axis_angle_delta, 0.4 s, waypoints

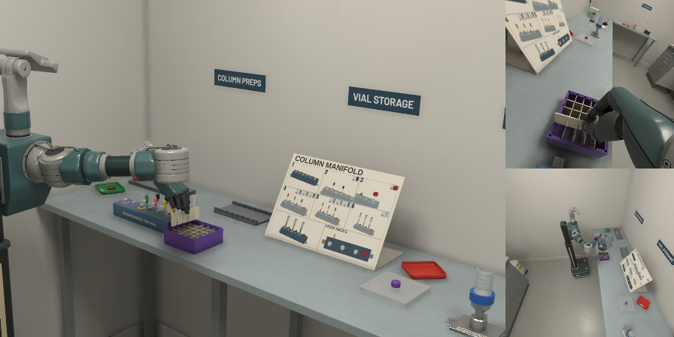R 409 -350 946, 29 -12 -95, -23 -97 6, 0, tips 15 41 125, 17 54 126, 6 44 66, -10 41 59, -21 41 54. Base. Camera -1134 -1576 1633, 82 51 -27, 54 -84 3

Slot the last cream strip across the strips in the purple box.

position: -0.1 0.0 -1.0; rotation: -0.06 0.88 0.47 1.1; thumb: 0.1 0.6 -0.2; index: 0.1 -0.6 -0.3; middle: 0.0 0.0 0.0; ring: 0.0 0.0 0.0; little: 0.0 0.0 0.0
base: 0.0 0.0 0.0
